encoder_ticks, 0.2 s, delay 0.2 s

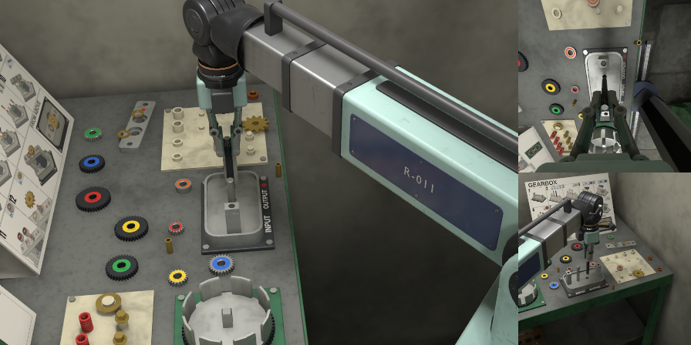R joints 17 92 81 71 0 -92 36, 635 -180 136, 0 0 -100, -80 -61 0, 11. Torso joints 715. Base. Camera -43 654 934, 47 -63 -62, -83 -56 -5
2242,3091,81,71,2048,1006,2454,11,715,0,0,2048

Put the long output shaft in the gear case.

2242,3076,80,71,2049,1021,2454,0,715,0,0,2048
